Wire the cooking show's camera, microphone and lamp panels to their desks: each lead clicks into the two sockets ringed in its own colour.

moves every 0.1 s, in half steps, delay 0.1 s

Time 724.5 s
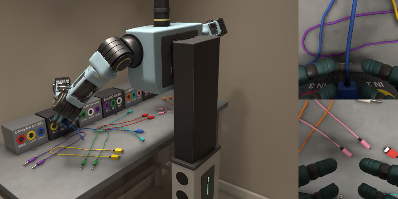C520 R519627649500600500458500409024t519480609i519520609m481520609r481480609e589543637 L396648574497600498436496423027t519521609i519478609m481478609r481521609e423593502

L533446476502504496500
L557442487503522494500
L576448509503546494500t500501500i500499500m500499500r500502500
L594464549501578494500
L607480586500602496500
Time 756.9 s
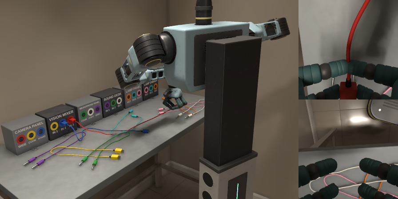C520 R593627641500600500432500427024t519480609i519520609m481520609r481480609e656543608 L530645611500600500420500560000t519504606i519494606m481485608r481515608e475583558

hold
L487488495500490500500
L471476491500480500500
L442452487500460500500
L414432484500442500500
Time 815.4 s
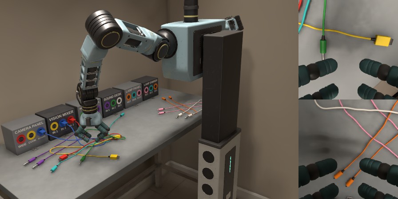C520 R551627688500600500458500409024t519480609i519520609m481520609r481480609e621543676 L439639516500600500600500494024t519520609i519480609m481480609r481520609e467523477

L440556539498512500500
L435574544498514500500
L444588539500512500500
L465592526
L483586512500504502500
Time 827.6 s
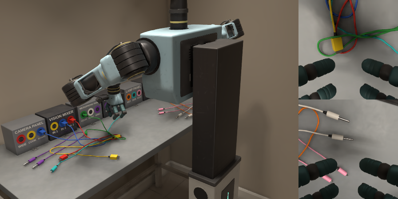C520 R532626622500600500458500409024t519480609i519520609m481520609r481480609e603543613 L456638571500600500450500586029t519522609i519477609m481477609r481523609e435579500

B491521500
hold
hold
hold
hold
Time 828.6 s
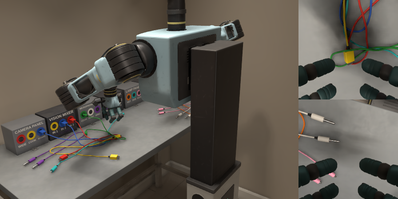C520 R530626615500600500458500409024t519480609i519520609m481520609r481480609e600543603 L454638564500600500450500586029t519522609i519477609m481477609r481523609e432579490

L511500493500492500500t500499500
L522498485500482500500t500497498i500504498m500504498r500495498
L541498473500466500500t500499500i500501500m500501500r500499500
L553498468500456500500t500496498i500507497m500507497r500493497
L555500469500458500500t500500501i500500501m500500501r500500501
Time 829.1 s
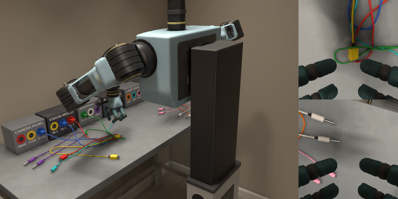C520 R530627616500600500458500409024t519480609i519520609m481520609r481480609e600543603 L458638562500600500440500580025t519521608i519479608m481479608r481520608e432581490

L545500474500466500500t500497499i500505498m500505498r500495498
L528500485500478500500t500501501i500498501m500498501r500502501
Li500499501m500499501
hold
L502498496
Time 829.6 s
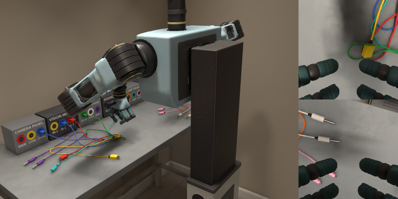C520 R530627616500600500458500409024t519480609i519520609m481520609r481480609e600543603 L465639558500600500426500567023t519520609i519481608m481481608r481519608e434584488

hold
hold
L507506505513500488500t500499499i500502499m500502499r500498499
L516516514525500477500t500496498i500506497m500506497r500494497
L525534521540500463500t500498499i500503499m500503499r500497499
L527554525545500458500t500495498i500507497m500507497r500493497
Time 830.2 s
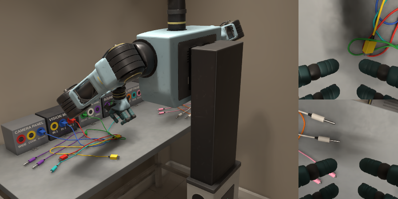C520 R530627616500600500458500409024t519480609i519520609m481520609r481480609e600543603 L466640560507599507426500567019t519518608i519483607m481483607r481517607e433585486

L520576520536500467500t500500501i500498502m500498502r500502502
L513590510524500479500t500501502
L506590503t500502502
L502580498506500497500t500496501i500504501m500504501r500496501
L500558498i500504500m500504500r500496500
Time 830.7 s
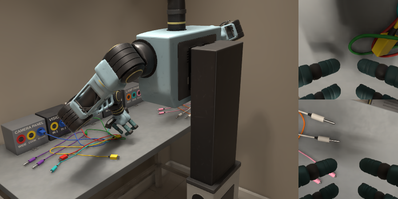C520 R530627616500600500458500409024t519480609i519520609m481520609r481480609e600543603 L470655564524594526426501567019t519518609i519483609m481483609r481518609e436593477

L500536496t500495500i500505500m500505500r500495500
Lt500495500i500505500m500505500r500495500
L502508496t500495500i500505500m500505500
Lt500495500i500505500m500505500r500496500
Lt500495500i500505500m500505500r500495500
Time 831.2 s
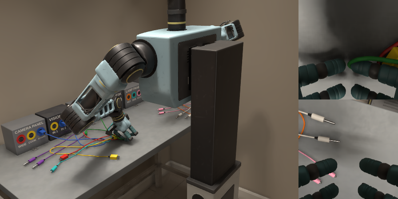C520 R530627616500600500458500409024t519480609i519520609m481520609r481480609e600543603 L470661564524593527426500567003t519509609i519490609m481490609r481511609e438595476

Lt500495500i500505500m500505500
Lt500495500m500505500r500495500
Lt500500499i500500499m500505500r500495500
Li500500499m500505500r500495500
Lt500501499m500506499r500494499
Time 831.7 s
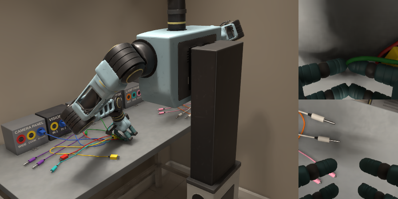C520 R530627616500600500458500409024t519480609i519520609m481520609r481480609e600543603 L470661564524593526426500567000t519507610i519491610m481494610r481507610e438595476

Lr500494499
Lt500494496i500509494m500511490r500489491
Lt500488490i500518484m500519479r500481479
Lt500484484i500523475m500524468r500476469
L500500498t500486487i500520479m500523473r500478473
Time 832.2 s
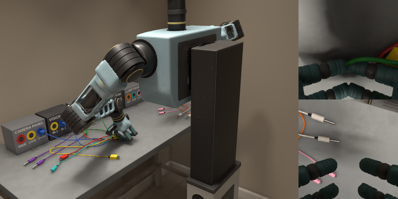C520 R530627616500600500458500409024t519480609i519520609m481520609r481480609e600543603 L470662564524593526426500567000t519506607i519494607m481496610r481505610e438595476

Lt500489491i500516485m500520479r500481479
Lt500492494i500512490m500516484r500484485
L500494498t500494497i500509494m500513489r500487489
L500486498t500494496m500513488
L500472498i500509493
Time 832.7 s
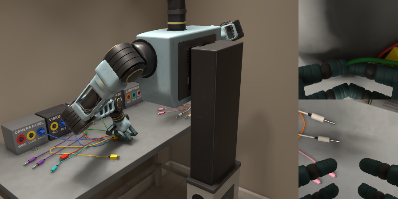C520 R530627616500600500458500409024t519480609i519520609m481520609r481480609e600543603 L470661564524593527426500567000t519506607i519494607m481496610r481505610e438595476

L500454496
L500438498
L500428498
L500422498498500502500t500493495i500511491m500515487r500486487
L502418498493500505500t500491493i500513489m500517484r500484484
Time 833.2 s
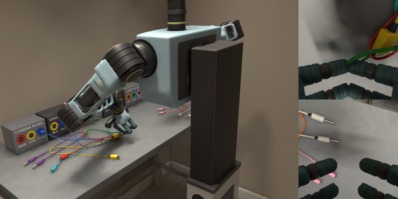C520 R530627616500600500458500409024t519480609i519520609m481520609r481480609e600543603 L470651564524593527426500567000t519506607i519494607m481496610r481505610e436593476

L502412498489500509500t500490491i500515486m500519480r500482481
L502408500484500514500t500488490i500517484m500520478r500480479
L502410500482500516500t500487488i500518481m500522475r500479476
L502414500480500518500t500486487i500520479m500523472r500477473
L502426498482500516500
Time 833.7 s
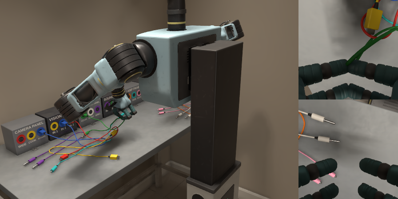C520 R530627616500600500458500409024t519480609i519520609m481520609r481480609e600543603 L470634564516597518426500567000t519505607i519495607m481496610r481505609e433587482

L502442498485500512500
L502462498491500507500
Lt500488490i500517483m500521477r500480478
Lt500490492i500514487m500518482r500482483
L500496496t500493495i500511491m500515487r500486487
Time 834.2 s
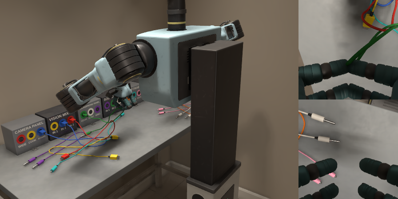C520 R530627616500600500458500409024t519480609i519520609m481520609r481480609e600543603 L470624564510599511426500567000t519505607i519495607m481496610r481505609e432581489

Lt500494496i500509493m500513488r500487489
hold
L502500500500498500500
L503504508500486500500i500510492
L506508519498466502500
L509518541496436502500
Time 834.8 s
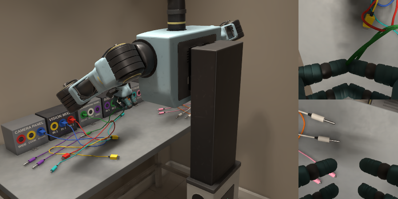C520 R530627616500600500458500409024t519480609i519520609m481520609r481480609e600543603 L470624565509599511423500564000t519506608i519494608m481496610r481505610e433581490

L513524561496408502500
L515530573494390503500t500493494i500511490m500515486r500486487
L517530575494384503500t500491493i500513489m500517484r500483485
L514526563496400502500t500490491i500515486m500519481r500481482
L511520545498424502500t500488490i500517483m500520478r500480479
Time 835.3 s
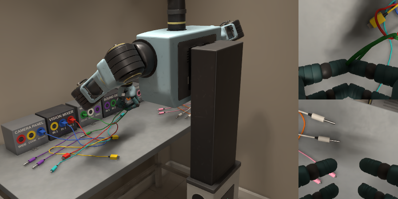C520 R530627616500600500458500409024t519480609i519520609m481520609r481480609e600543603 L472630578501600509400501504000t519505608i519494608m481496610r481505610e443583500

L507510525500454500500t500487488i500518481m500522475r500478476
L503504510t500486486i500520478m500523472r500477473
Lt500487488i500519480m500522474r500478475
Lt500489490i500516484m500520479r500481480
Lt500492493i500513489m500517484r500484485
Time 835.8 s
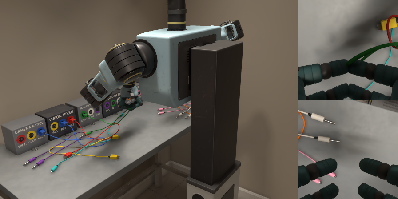C520 R530627616500600500458500409024t519480609i519520609m481520609r481480609e600543603 L473632583499600508403500477000t519505607i519495607m481496610r481505609e450583505

Lt500494496i500509493m500513489r500487489
B502496500
Lm500514488 B507486500
Li500510492 B513473500
B518464500
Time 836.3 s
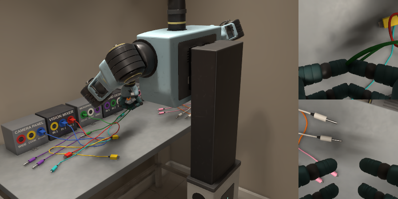C520 R530626618500600500458500409024t519480609i519520609m481520609r481480609e600543605 L474631585499600509403501478000t519505608i519494608m481496610r481505610e450583508

B519462501
B516468501
B509481500
hold
hold
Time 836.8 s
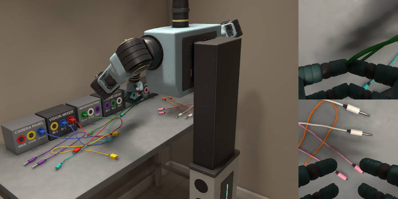C520 R535628638500600499458499409024t519480609i519520609m481520609r481480609e604543623 L479632605498600508403500477000t519505608i519494608m481496610r481505610e454583525

hold
hold
hold
hold
hold
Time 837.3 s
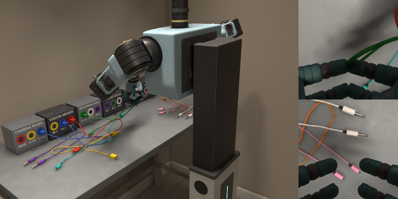C520 R534627635500600500458500409024t519480609i519520609m481520609r481480609e604543622 L478632602499600508403500478000t519505608i519494608m481496610r481505610e454583525

hold
hold
hold
hold
L502500500
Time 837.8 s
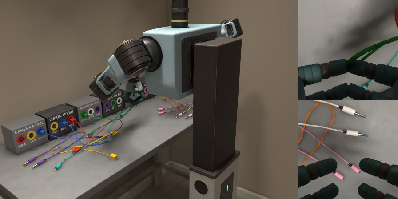C520 R534626635500600500458500409024t519480609i519520609m481520609r481480609e604543623 L478632602499600509403501477000t519506608i519494608m481496610r481505610e454583525

L502508498
L500518496
L499538494
L500556496
L500572496
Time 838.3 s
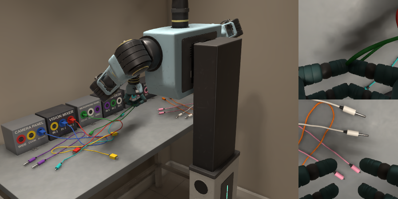C520 R534627635500600500458500409024t519480609i519520609m481520609r481480609e604543623 L478636602499600508403501477000t519506608i519494608m481496610r481505610e455584524

L500580498
L500582496t500492494i500512490m500516485r500484486
L502578496t500490492i500514487m500518482r500482483
L502572496t500489490i500516484m500520479r500481480
L500564496t500488489i500518482m500521476r500479477
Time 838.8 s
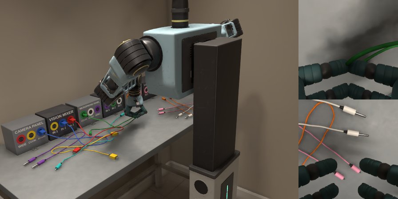C520 R534627635500600500458500409024t519480609i519520609m481520609r481480609e604543623 L478652602499600508403500477000t519505608i519494608m481496610r481505610e459588524

L502550496t500487487i500519479m500523473r500478474
L500536498t500486487i500520479
Lt500494495i500512490m500515485r500485486
L500508498t500512505i500492504m500492501r500507502
Lt500525509i500474509m500473506r500526507
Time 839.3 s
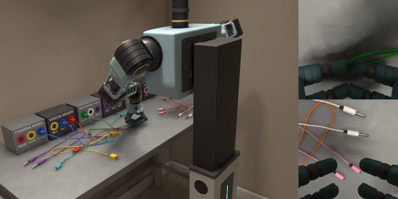C520 R534627635500600500458500409024t519480609i519520609m481520609r481480609e604543623 L478661602499600508403500478000t519505607i519495607m481496610r481505609e462590524

Lt500527509i500470509m500471506r500528507
Lt500523506i500474507m500476506
Lt500512502i500488502
Lt500508502m500495501
Lt500505501
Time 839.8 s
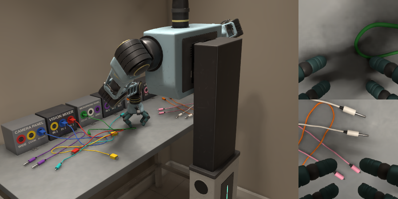C520 R535627635500600500458500409024t519480609i519520609m481520609r481480609e604543623 L478660602498600508403500477051t519533616i519466617m481468617r481532616e462590524

Lt500505501
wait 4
Lt500505501
L500498496
L500494496
L498490496
L498486496
L500482496t500501499
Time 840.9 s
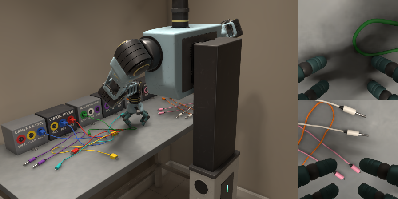C520 R534627635500600500458500409024t519480609i519520609m481520609r481480609e604543623 L478660602498600508403500477053t519535618i519466617m481467617r481533616e462590524

L502482496t500499499
L502482498
L500480498t500499499
L500476498
L500472496
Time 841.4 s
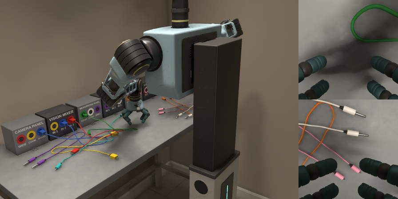C520 R534627635500600500458500409024t519480609i519520609m481520609r481480609e604543623 L478656602499600508403500477051t519534617i519466617m481467617r481533616e461589524

L500464498
L500456496
L502448498
L502446496t500494495i500507495m500506495r500494495
L500450498498500500500t500490493i500511493m500510493r500490493
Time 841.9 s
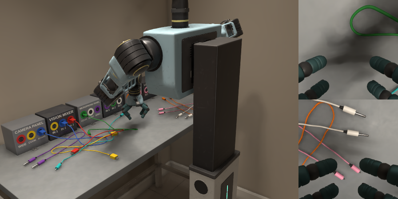C520 R534627635500600500458500409024t519480609i519520609m481520609r481480609e604543623 L478648602498600509403500477051t519533616i519466617m481467617r481533616e458588523

L500458498494500501500t500490494i500510493m500510493r500490493
L500456498490500499500t500496498i500504498m500504498r500496498
L500450498488500497500t500496498i500507496m500508496r500492496
L500452498488500497500t500498499i500501499m500501499r500498499
L500462498490500497500i500502499r500497499
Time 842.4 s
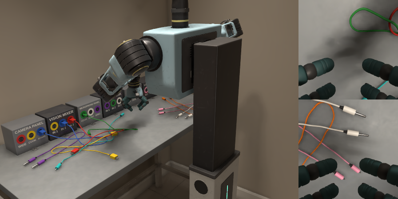C520 R534627635500600500458500409024t519480609i519520609m481520609r481480609e604543623 L478639602499600504403500477029t519523610i519478610m481478610r481522610e457585526

L500476498i500501500m500501500
Li500501500m500501500
hold
L502498496
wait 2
L490500487500510500500t500501500i500499500m500499500r500502500
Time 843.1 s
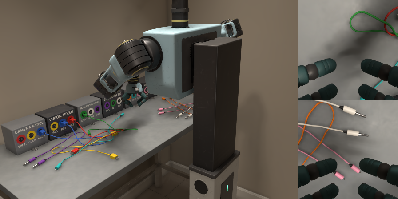C520 R534627635500600500458500409024t519480609i519520609m481520609r481480609e604543623 L478635602500600500403500477027t519521609i519479609m481479609r481521609e458582528

L477502473500524500500
L452506449500548500500
L429508426500570500500i500499500m500499500
L408510406500588500500
L397512393500600500500e404494401
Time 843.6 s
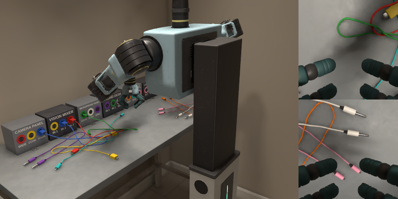C520 R534627635500600500458500409024t519480609i519520609m481520609r481480609e604543623 L472636596500600500400500499028t519522609i519478609m481478609r481523609e451584522

L397512393500602500500e409484396
L404510401500596500500
L424508420498576500500
L447506442498554500500
L470502465498532500500
